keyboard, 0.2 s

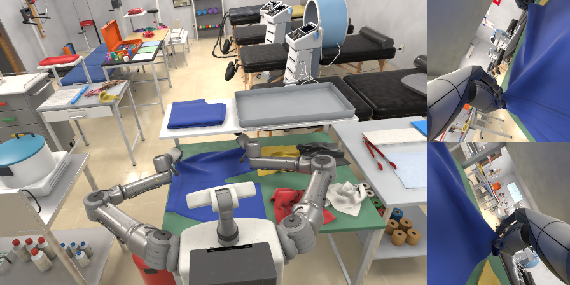R 85 956 1305, 20 79 58, -53 -41 74, 0, tips 18 49 132, 24 64 134, 4 54 136, -11 54 131. L -311 964 1232, -21 82 53, -53 36 -77, 0, tips 17 -44 134, 24 -60 135, 7 -54 137, -11 -51 131. Base. Camera 1028, -6 57 82, 99 10 0

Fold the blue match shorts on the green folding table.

R> r15 s19 i2 j2 L> r12 s12 i2 l1
